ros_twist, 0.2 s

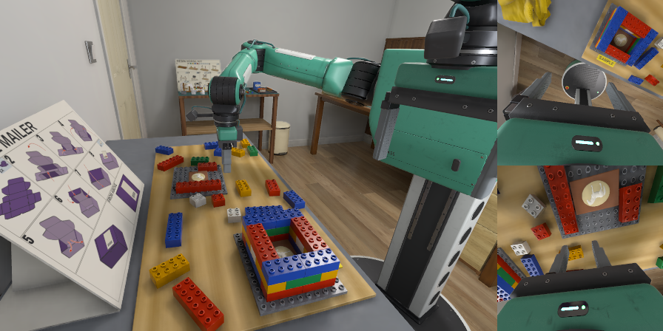R 510 -335 83, 0 -1 -100, -35 -94 1, 46. L 455 133 259, 0 0 -100, 0 -100 0, 110. Base. Camera 799 264 389, -47 -77 -42, -86 51 3

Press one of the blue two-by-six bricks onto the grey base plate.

right_twist: {linear: {x: -0.023, y: 0.241, z: 0.005}, angular: {x: 0.03, y: -0.03, z: -0.06}}
right_gripper: {position: 0.046}
left_twist: {linear: {x: 0.002, y: 0.001, z: -0.001}, angular: {x: 0.00, y: 0.00, z: 0.00}}
left_gripper: {position: 0.110}
cmd_vel: {linear: {x: 0.000, y: 0.000}, angular: {z: 0.00}}
